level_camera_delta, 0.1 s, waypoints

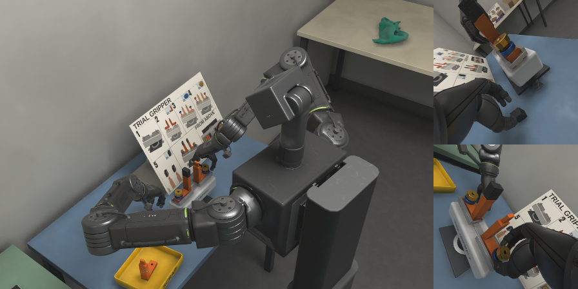R -46 1134 1206, 2 100 0, -98 2 19, 29, tips 12 19 104, 20 60 105, 5 60 105, -8 36 48, -19 34 44. L -218 1222 1098, 0 100 0, -58 0 -81, 27, tips 12 -20 104, 20 -59 106, 5 -59 105, -8 -34 55, -18 -33 50. Base. Camera 2035, 0 65 76, 100 1 0

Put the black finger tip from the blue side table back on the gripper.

R499499501499447503501t500500500i500501500m501501500r500498505l501499501 L500500499500500500501t500500500i500500500m500500500r500500500l500500500 B500500500
